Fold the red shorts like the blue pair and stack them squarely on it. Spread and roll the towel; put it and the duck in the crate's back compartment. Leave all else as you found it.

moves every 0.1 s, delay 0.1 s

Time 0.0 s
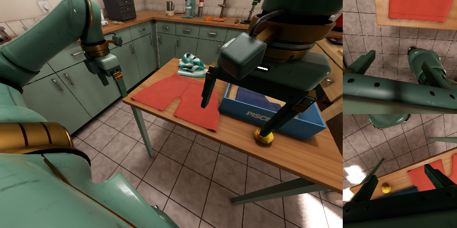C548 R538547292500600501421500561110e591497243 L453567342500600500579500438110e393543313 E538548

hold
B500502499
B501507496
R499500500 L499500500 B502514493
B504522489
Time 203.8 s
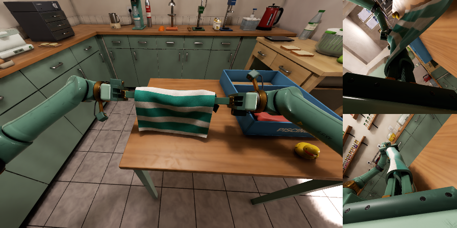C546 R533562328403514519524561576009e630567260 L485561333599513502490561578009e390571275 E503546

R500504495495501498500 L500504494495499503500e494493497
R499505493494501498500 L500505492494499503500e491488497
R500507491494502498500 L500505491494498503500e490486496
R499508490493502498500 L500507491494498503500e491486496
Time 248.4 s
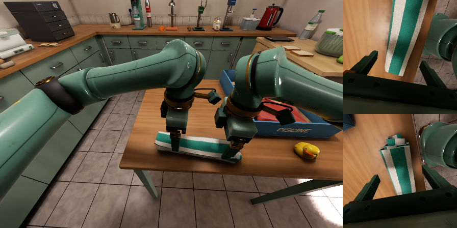C546 R546581301500600500486500401100e613546286 L510580307501600499486499401100e440543307 E503546

R500512499 L502511499e502514500
R500523499 L503523499e503524498
R500527500 L503527499e502526497
R499524500 L502524499
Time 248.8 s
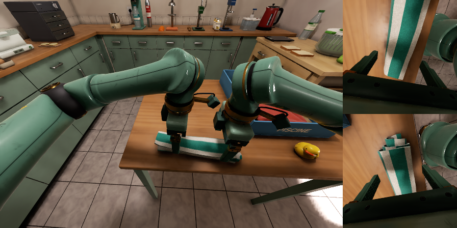C546 R546587301500600500486500401100e613553285 L510586307501600499486499401100e441551307 E503546

R499521499 L501521499
R500519499500500500497 L501519500500500500497
R500515499 L501515499500500500497
R500511499 L500511499
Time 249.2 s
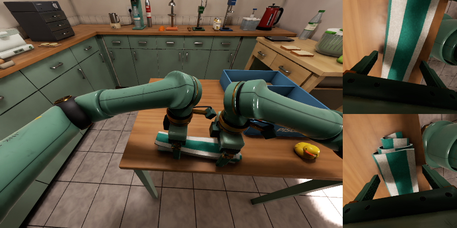C546 R546597301500600500486500401097e613560283 L511595307500600499486499401097e441558305 E503546

R500506500 L500506499
hold
hold
R500499499501500500497 L500499499500500500497
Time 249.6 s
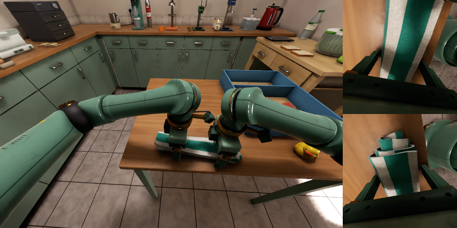C546 R546599301500600500486500401097e613562282 L511598307500600499486499401097e441559305 E503546

hold
L500499500500500500497
R500499499500500500497
L500500499500500500497
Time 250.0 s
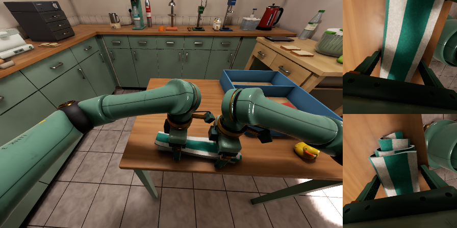C546 R546599301500600501486501401091e613562282 L511598307500600499486499401091e441559305 E503546

R500500500500500500497 L500500499
R499500500 L500500499500500500497
R499500499500500500497
R500499499
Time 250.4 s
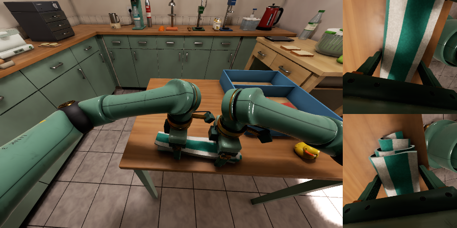C546 R546599301500600501486501401085e613562283 L511598307500600499486499401085e441559305 E503546

hold
R500499500500500500497 L499499500500500500497
hold
R500500499500500500497 L500499500501500500497
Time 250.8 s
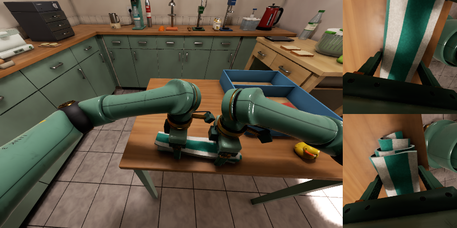C546 R546599301500600501486501401082e613561283 L511598307500600499486499401082e441559305 E503546

R500500499
R500499499500500500497 L500500499500500500497
hold
R500499500500500500497 L500499499500500500497
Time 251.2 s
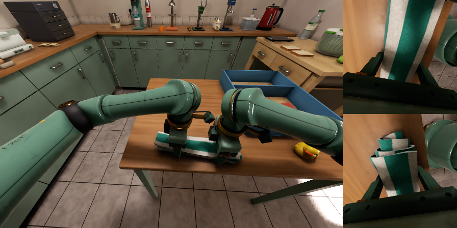C546 R546599301500600500486500401076e613561283 L511598307500600499486499401076e441559305 E503546

L500499499
R500500499500500500497 L500499499500500500497
hold
R500500499500500500497 L500500500500500500497
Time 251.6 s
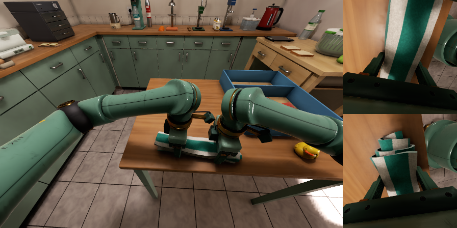C546 R546599301500600500486500401070e613562282 L511598307500600499486499401070e441559305 E503546

R500499500
R500499500500500500497 L500500499500500500497
hold
R500500499500500500497 L500499499500500500497
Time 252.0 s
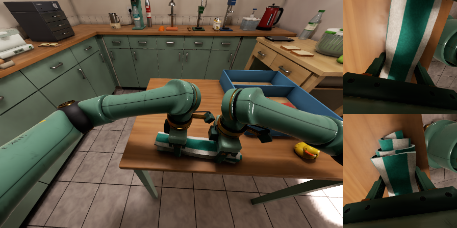C546 R546599301500600500486500401064e613561282 L511598307500600499486499401064e441559305 E503546

hold
R500499499500500500497 L500499500500500500497
hold
hold
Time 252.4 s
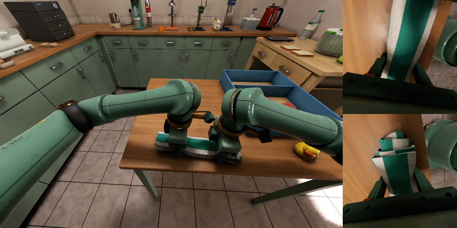C546 R546599301500600500486500401058e613561282 L511597307500600499486499401058e441559305 E503546

R500500500500500500497 L500500499500500500497
hold
R499500500500500500497 L499500499500500500497
R499499499
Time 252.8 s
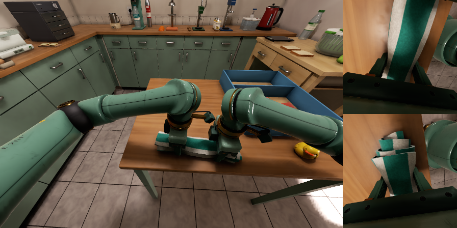C546 R546599301500600500486500401052e613562282 L511598307501600499486499401052e441559305 E503546

R500499499500500500497 L500500500500500500497
hold
R500500500500500500497 L500499500500500500497
hold
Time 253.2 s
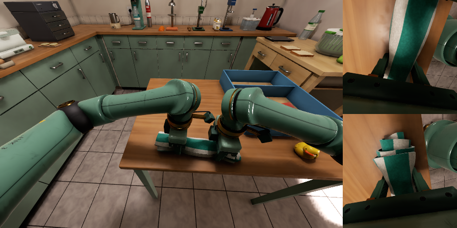C546 R546599301500600500486500401047e613561283 L511598307501600499486499401047e441559305 E503546

R500499499500500500497 L500500499500500500497
L500500499
hold
R500500500500500500497 L500499500500500500497
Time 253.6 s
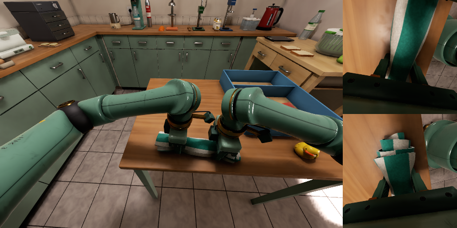C546 R546599301500600500486500401044e613561283 L511598307501600499486499401044e441559305 E503546

hold
R500500500500500500497 L500500499500500500497
hold
R500499499500500500497 L499500499500500500497
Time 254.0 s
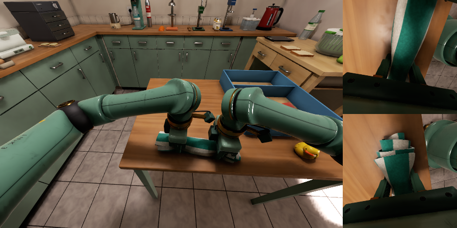C546 R546599301500600500486500401039e613562282 L511598307501600499486499401039e441559305 E503546

hold
R500500499501500500497 L500500500500500500497
L500500500
R501500500500500500497 L500500499500500500497
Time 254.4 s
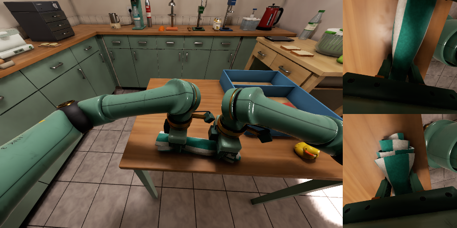C546 R546599301500600501486501401036e614562282 L511598307501600499486499401034e441559305 E503546

hold
R500499500500500500497
R500499499 L499500500
hold
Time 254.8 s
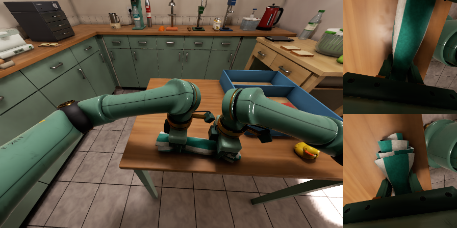C546 R546599301499600500486500401033e614562282 L511598307501600499486499401032e441559305 E503546

hold
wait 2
R501500500500500499497 L499500499501500500497
hold
L499500499500500500497
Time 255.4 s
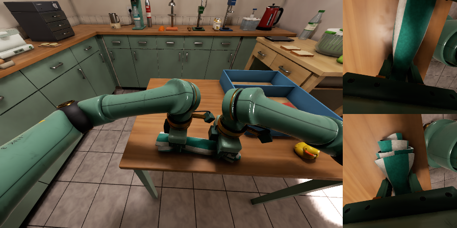C546 R546599301500600500486500401032e613561282 L511597306501600500486500401030e441559305 E503546

R500500500500500500497
L500500500500500501497
R501500500500500500497
L499501500500500500497
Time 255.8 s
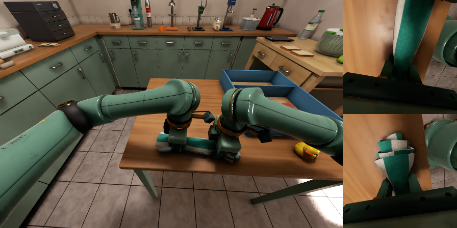C546 R546599301500600500486500401030e614562282 L511597306501600499486500401027e441559305 E503546

R501499500500500499497
L499500500500500500497
R501500499500500500497
Re499504499 L499500500500500501497
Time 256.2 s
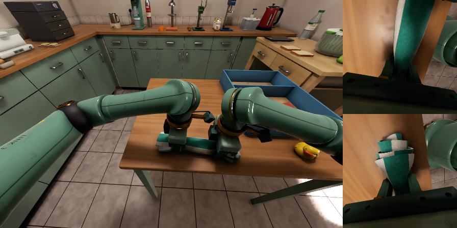C546 R546599301500600500486500401030e614562282 L511597307501600499486500401025e441559305 E503546

hold
R500497500 L499498500
R501492500 L499493499500499500500e501497501
R501485501500499499500 L499486500e501491502
